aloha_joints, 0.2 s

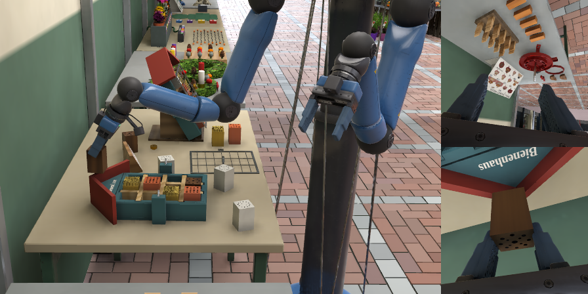R joints 39 15 98 -13 -85 26, 466 -590 180, 20 -46 -87, 92 39 1, 48. L joints -10 18 135 0 -109 0, 555 132 406, 69 -12 -71, 17 99 0, 72. Torso joints 805. Base. Camera 1655 456 797, -83 -43 -36, -47 88 2
[-0.175, 0.322, 2.357, -0.003, -1.897, 0.003, 0.77, 0.674, 0.257, 1.702, -0.235, -1.488, 0.457, 0.51, 0.805, 0.000, 0.000, 0.000]

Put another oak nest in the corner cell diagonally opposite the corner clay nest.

[-0.175, 0.322, 2.356, -0.003, -1.896, 0.002, 0.77, 0.689, 0.111, 1.893, -0.217, -1.527, 0.391, 0.40, 0.805, 0.000, 0.000, 0.000]
